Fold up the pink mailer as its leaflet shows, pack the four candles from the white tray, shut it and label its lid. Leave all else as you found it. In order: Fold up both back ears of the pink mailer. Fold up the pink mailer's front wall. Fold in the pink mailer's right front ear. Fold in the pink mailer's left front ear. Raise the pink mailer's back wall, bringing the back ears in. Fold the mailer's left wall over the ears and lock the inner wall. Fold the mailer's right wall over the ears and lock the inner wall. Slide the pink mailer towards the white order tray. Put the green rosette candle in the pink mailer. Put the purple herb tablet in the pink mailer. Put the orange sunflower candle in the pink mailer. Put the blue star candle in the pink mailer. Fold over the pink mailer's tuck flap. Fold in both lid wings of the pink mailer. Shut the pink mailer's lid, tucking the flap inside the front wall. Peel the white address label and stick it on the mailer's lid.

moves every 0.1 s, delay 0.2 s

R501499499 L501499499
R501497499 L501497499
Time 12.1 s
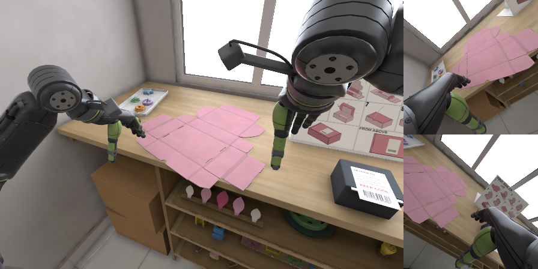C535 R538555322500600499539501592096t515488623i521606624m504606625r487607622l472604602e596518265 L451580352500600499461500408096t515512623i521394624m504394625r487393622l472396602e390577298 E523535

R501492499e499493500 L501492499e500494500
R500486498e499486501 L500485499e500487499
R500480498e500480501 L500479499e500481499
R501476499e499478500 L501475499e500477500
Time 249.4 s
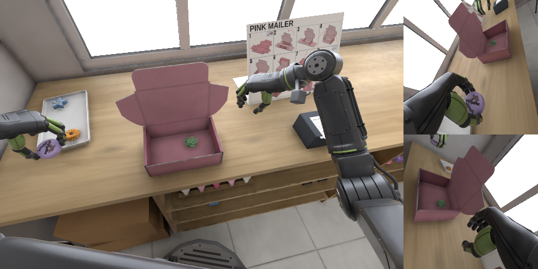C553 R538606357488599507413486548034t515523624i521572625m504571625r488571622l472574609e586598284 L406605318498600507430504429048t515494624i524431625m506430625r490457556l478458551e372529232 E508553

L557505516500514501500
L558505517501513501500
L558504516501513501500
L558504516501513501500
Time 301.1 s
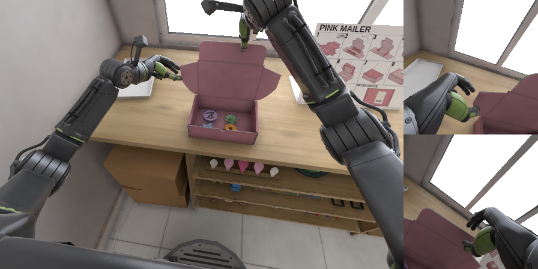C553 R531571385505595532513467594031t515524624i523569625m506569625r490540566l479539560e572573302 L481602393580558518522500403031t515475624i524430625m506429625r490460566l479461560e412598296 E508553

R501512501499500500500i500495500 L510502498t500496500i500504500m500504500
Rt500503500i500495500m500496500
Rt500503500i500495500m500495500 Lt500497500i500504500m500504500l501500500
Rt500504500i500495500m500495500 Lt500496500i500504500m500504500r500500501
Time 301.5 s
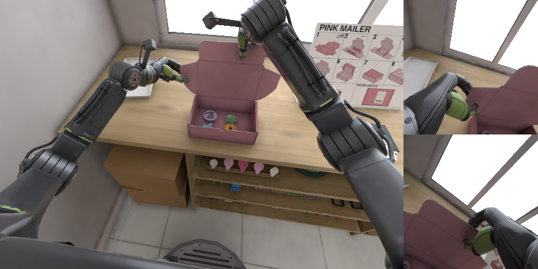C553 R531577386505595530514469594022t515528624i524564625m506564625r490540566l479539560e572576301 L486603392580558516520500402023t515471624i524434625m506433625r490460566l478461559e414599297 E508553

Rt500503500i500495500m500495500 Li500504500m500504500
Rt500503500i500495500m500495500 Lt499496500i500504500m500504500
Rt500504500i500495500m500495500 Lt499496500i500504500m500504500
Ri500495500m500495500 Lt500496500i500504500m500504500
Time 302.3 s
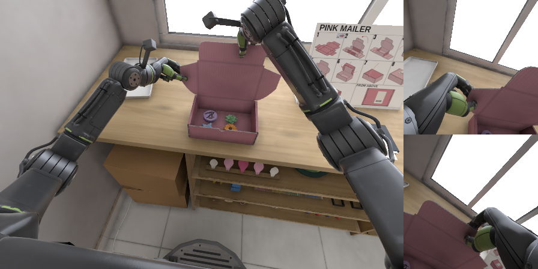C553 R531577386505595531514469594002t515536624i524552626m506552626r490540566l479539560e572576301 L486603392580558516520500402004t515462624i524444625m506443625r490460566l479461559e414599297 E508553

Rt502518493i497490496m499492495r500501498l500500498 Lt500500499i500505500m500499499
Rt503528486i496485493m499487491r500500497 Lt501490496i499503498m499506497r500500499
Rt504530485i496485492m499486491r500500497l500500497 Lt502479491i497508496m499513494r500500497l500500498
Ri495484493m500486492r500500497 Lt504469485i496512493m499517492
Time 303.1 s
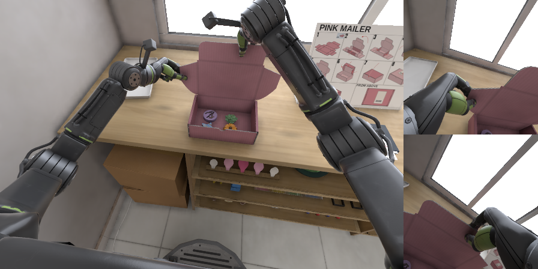C553 R531577386505595530514469594000t516539623i524550625m507551625r490540561l479540555e572576301 L486603392580558516520500402000t515459624i524448624m507445625r490460562l479461556e414599297 E508553

Rt502529486i495484492r500501497l500500498
Lm498516491r500499497l500500498
Rl500501498
hold
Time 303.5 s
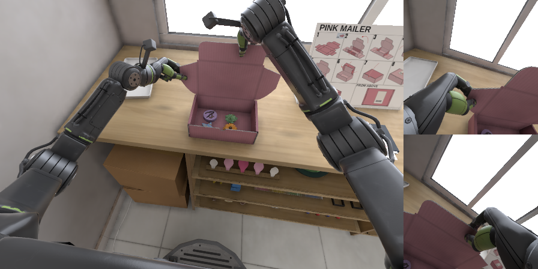C553 R531577386505595530514469594000t516539623i524550625m507551625r491541557l479540553e572576301 L486603392580558516520500402000t515459624i524448625m506445625r490460559l479460554e414599297 E508553

Ri495485493r499501499l500501499 Lt506471485r499499498l500499499
R501499498502500500500
R501500493510501499500 L501499499
R500502488519501497500i501483492r500502499 Lr500499499l500499499
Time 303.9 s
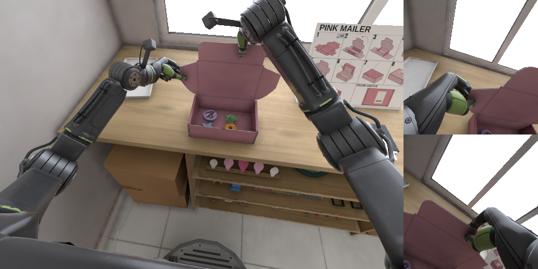C553 R531577386505595531513468594000t516539623i518551625m507551625r490542556l478541552e572577301 L486603392580558516520500402000t514459624i524448624m503445625r490459557l479459552e414599297 E508553

R500503486523500497500
R500505487524500497500
R499507488524500496500t501528486e515526480
R499508489524500496500e513524480
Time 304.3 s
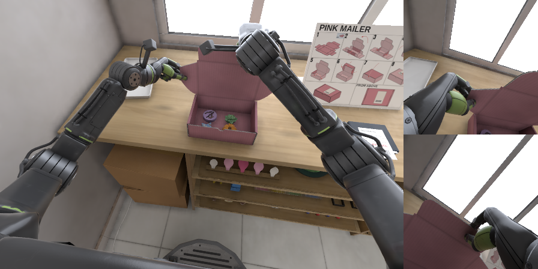C553 R531578383509580559512440579000t517539623i521551625m507551625r490543556l478541551e579588294 L486603392580558516520500402000t513459624i524449624m503445625r490458556l478458551e414599297 E508553

R499510490524500496500e509524479
R500511491524500496500t500528487i498484493
R500513492524500496500
R500514494523500496500
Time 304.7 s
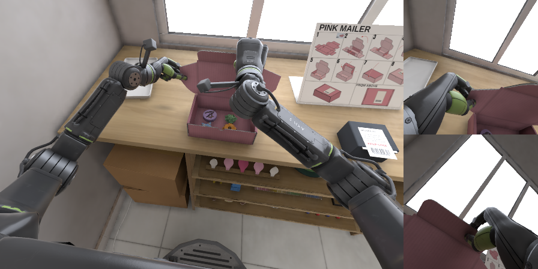C553 R530579379513553584508415553000t517539623i522551625m507551625r490543556l478541551e583598285 L486603393580558516520500402000t513459624i524449624m503445625r490458556l478458551e415599298 E508553

R500515495523500496500t499527487m497485491
R501516496524500496500e497510491
R501517497524500496500e495505497
R501517499523500496500e490503502
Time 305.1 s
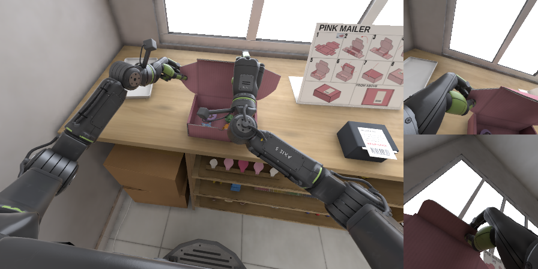C553 R530583377515520597503402520000t516540623i522552626m507551625r490543556l478541551e583605279 L486603393580558516520500402000t513459624i524448624m503445625r490458556l478458551e415599298 E508553

R501517500523500497500e485501507
R501516500522500497500 Li496513493m502516491r500499499
R501511500513500498500
R501505500504500499500
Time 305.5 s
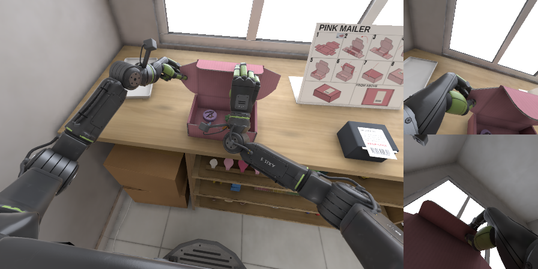C553 R530587377515484598498401485000t516540623i522551626m507552625r490543556l478541551e577605282 L486603393580558516520500402000t514459623i523448625m504445625r490458556l478458551e415599298 E508553

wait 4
Rt499526487m497484490 L500499499t505472486m499515492
hold
hold
R501500500496500500500t499514495i499492497m499492496
R501499500493501501500t501500500i500501500m501500500
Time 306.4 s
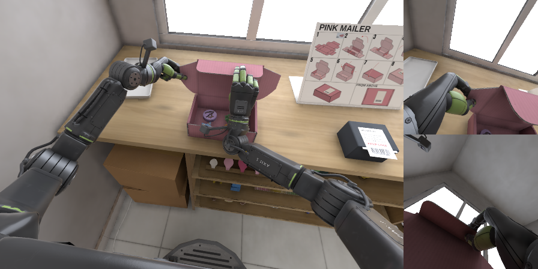C553 R530588376514480597497402480000t516540623i522551626m507551625r490543556l478541551e576605282 L486603393580558516520500402000t514458623i521447624m507445625r490457556l478458551e415599298 E508553

R501498500492501501500t500498500i500502500m501502500
R501497500491500500500t500496500i499505501m500504500
R500496498491500501500t499489500i500511500m500512500r500499502l500499502 L500499499
R499495494490501501500t499484501i500515498m500517499r500496503l500499504
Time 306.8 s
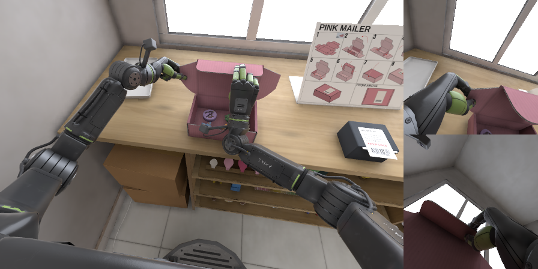C553 R530587376515489598498401489002t516538623i522555626m508555626r490543556l478541551e579606280 L486603393580558516520500402000t514458623i521447624m507445625r490457556l478458551e414599298 E508553

R499492487488501501500t499488501i501518497m498518498r500499505l500499503
R498489479486500502500i501515496m498509499r500499503l501498503 Lt506472486i499513494m498516491
R501487473485499505500m499501500r500501505l501498503 L500499499
R505487471484499507500t500495500i501506499m500501501r500499505l501499503e513504486
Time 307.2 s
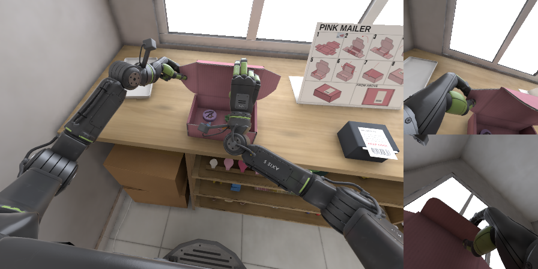C553 R529585372515506599499400507036t515523624i523574625m507574624r490541560l478540555e583608275 L486603393580558516520500402000t513458623i521448624m507445625r490457556l478458551e414599297 E508553

R515490474483497511500t500496500i501499502m500501501r500499505
R524493479483496516500i500496503r500500502l500500502
R533496483483495521500i500495502r500500501
R538498485483494524500e533490481
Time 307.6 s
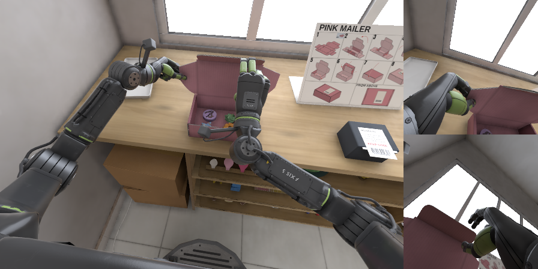C553 R533582361509533594512406532043t515519624i524579624m506575625r490540565l479539558e590609268 L485603393580558516520500402000t513458623i522447624m504445625r490457556l478458551e414599298 E508553

R540500486483494524500e538484480
R540500488483494524500e538480479
R538503495483494524500e535478480
R534507504484495523500e530477484
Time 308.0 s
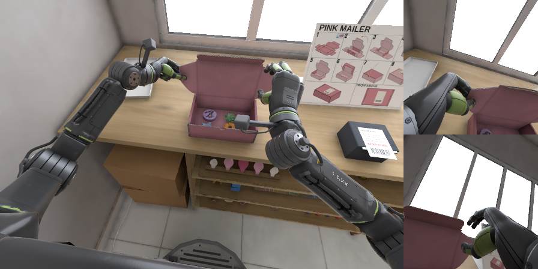C553 R548582354485555582538426556042t515519624i524576625m506575626r490540566l478538559e606603259 L485603393580558516520500402000t513458623i522447624m504445625r490457556l478458551e414599298 E508553

R530513516484495521500
R527517527485495520500
R524520536486495520500
R522522540486495520500
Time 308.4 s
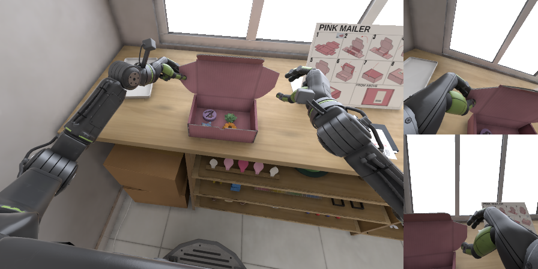C553 R561587358459564565552458574042t515519624i524576625m506575626r490540566l478538559e616594255 L485603393580558516520500402000t513458623i522447624m504445625r490457556l478458551e414599298 E508553

R521523542486495519500
R520522539487496518500
R512513524492498511500
hold
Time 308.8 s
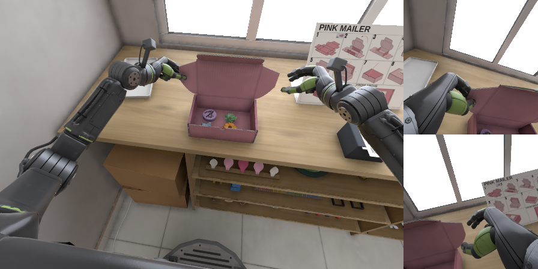C553 R570597375436560548554491584042t515519624i524576625m506575626r490540566l478538559e615589264 L485603393580558516520500402000t513458623i522447624m504445625r490457556l478458551e414598298 E508553

R498501499
hold
hold
hold
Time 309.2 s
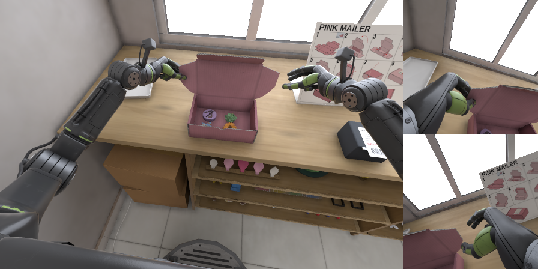C553 R572599379432558545554498584042t515519624i524576625m506575626r490540566l478538559e615588265 L485603393580558516520500402000t513458623i522447624m504445625r490457556l478458551e414599297 E508553

R499500500
R498500500
hold
hold
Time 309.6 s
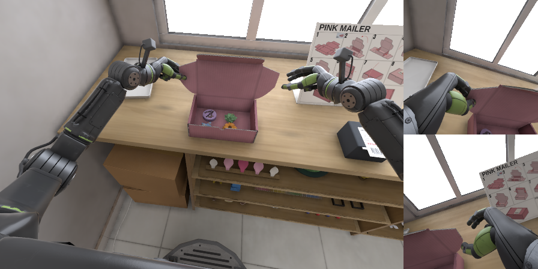C553 R572599379432558545554498584042t515519624i524576625m506575626r490540566l478538559e614588266 L485603393580558516520500402000t513458623i522447624m504445625r490457556l478458551e414599297 E508553

hold
R493501501500498501500t500505500i500495500m500495500
R486504504500497501500 Lt505473487m501516491
R483505506500496501500t500505500i500495500m500494500
R483505506500496500500t500504500i500495500m500496500
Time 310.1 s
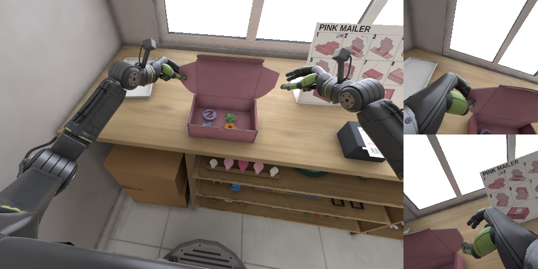C553 R570600380430557543552499585037t515521625i524573625m506573626r490540566l478538559e613589267 L485603393580558516520500402000t513458623i522447624m504445625r490457556l478458551e414599297 E508553

R484505505500497500500t500507499m500496499r500500499l500501500
R485505504500497501500t500502500i500498500m500498500r499500500
R491502502t500506499i499497500m500496499r500500499e497498506
R497500500t500499500i500501500m500501500r500500501e500497503
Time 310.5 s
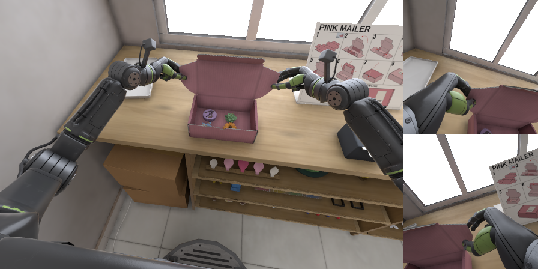C553 R562603382428557539548499588025t515527624i524567625m506567625r490540566l478539559e609590271 L485603393580558516520500402000t513458623i522447624m507445625r490457556l478458551e414599297 E508553

R500499499500500500500i500501500m500501500
R500499498t500502501i500495500m500496501
Ri500495500m500496500
Rt500504500i500495500m500495500
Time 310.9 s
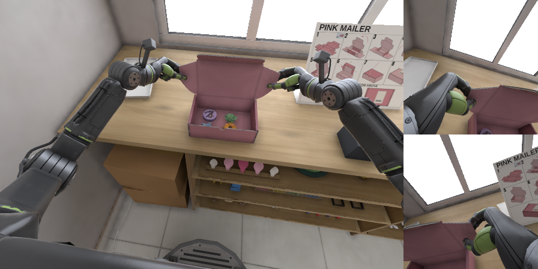C553 R561603383427557538546500589025t515528624i524567625m506567625r490540566l478539559e609589271 L485603393580558516520500402000t513458623i522447624m507445625r490457556l478458551e414599297 E508553

Rt500506500i500495500m500494500
Ri500495500
Rt500505500i500494500m500495500
Rt500505500i500494500m500499500
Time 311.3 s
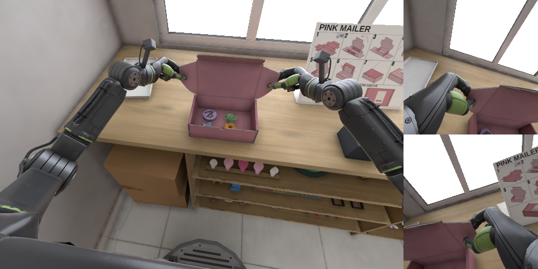C553 R561603383427557538546500589012t515533625i524560626m506560626r490540566l478539559e609589271 L485603393580558516520500402000t513458623i522447624m507445625r490457556l478458551e414599297 E508553

Rt500505500i500494500
Rt500505500i500495500 Lt505473487m498517490
Rt500505498i499496498m500496498
Rt502517493i498491496m500490496r500500497l501500498
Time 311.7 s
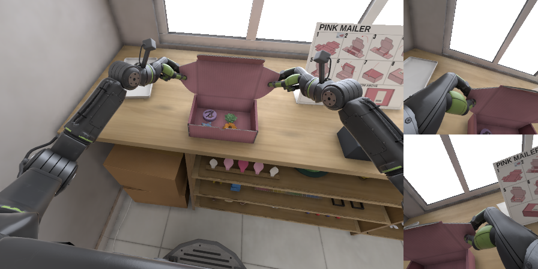C553 R561603383427557538547500589002t515539625i524554626m506558626r490540566l478539559e609589271 L485603393580558516520500402000t513458623i522447624m507445625r490457556l478458551e414599297 E508553

Rt503527486i496486493m499486493
Rt504530484i496485492m499486492r500500497l501500497
Ri496484492m499485492r500500497
Rr500500497l501500498
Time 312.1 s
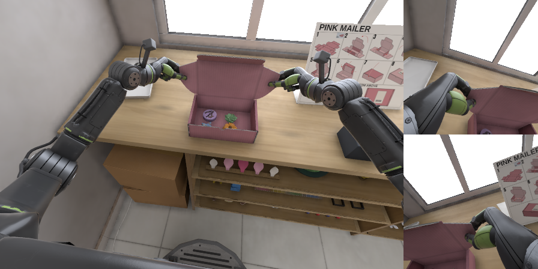C553 R561603383427557538546500589000t515542624i523552625m506556625r490540564l479539557e609590271 L485603393580558516520500402000t513458623i522447624m506445625r490457556l478458551e414599297 E508553

Rr500500497l500500498
Rr500500497l500500498
hold
R500498498500501500500t505529486r500501497l500501498 L500499498500499500500
